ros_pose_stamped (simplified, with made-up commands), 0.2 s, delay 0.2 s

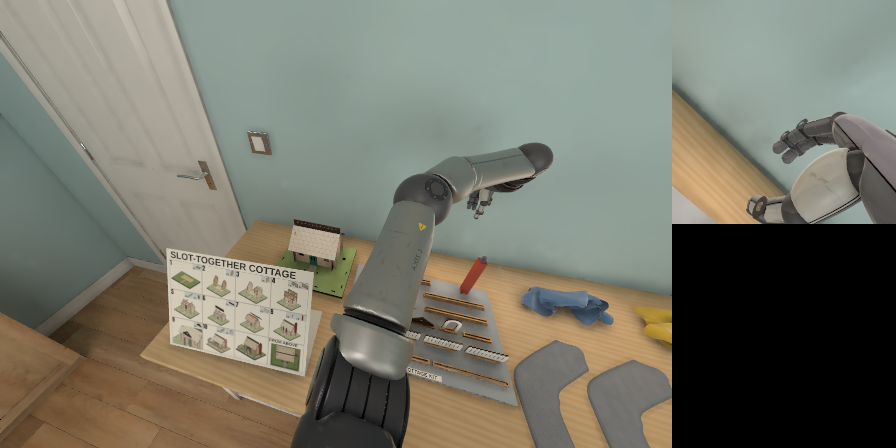R -173 -690 328, 8 14 -99, -1 -99 -14, 42, tips 12 12 104, 20 66 105, 5 67 105, -8 34 56. Base. Head -75 40. Camera 72 -86 713, 20 -74 -64, -96 -27 0
pose: {position: {x: -0.1727, y: -0.6898, z: 0.3275}, orientation: {x: -0.997, y: 0.007, z: -0.039, w: 0.070}}
gripper: {position: 0.0419}
thumb: {thumb_x: 0.0120, thumb_y: 0.0121, thumb_z: 0.1041}
index: {index_x: 0.0198, index_y: 0.0662, index_z: 0.1052}
middle: {middle_x: 0.0054, middle_y: 0.0670, middle_z: 0.1050}
ring: {ring_x: -0.0083, ring_y: 0.0336, ring_z: 0.0557}
base: {forward: 0.0000, left: 0.0000, turn_left: 0.000}
head: {pan: -1.301, tilt: 0.698}

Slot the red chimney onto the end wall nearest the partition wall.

pose: {position: {x: -0.2178, y: -0.6661, z: 0.3098}, orientation: {x: -0.995, y: 0.000, z: -0.098, w: 0.020}}
gripper: {position: 0.0418}
thumb: {thumb_x: 0.0115, thumb_y: 0.0115, thumb_z: 0.1043}
index: {index_x: 0.0203, index_y: 0.0667, index_z: 0.1056}
middle: {middle_x: 0.0055, middle_y: 0.0670, middle_z: 0.1050}
ring: {ring_x: -0.0083, ring_y: 0.0337, ring_z: 0.0554}
base: {forward: -0.0001, left: 0.0000, turn_left: 0.000}
head: {pan: -1.299, tilt: 0.699}
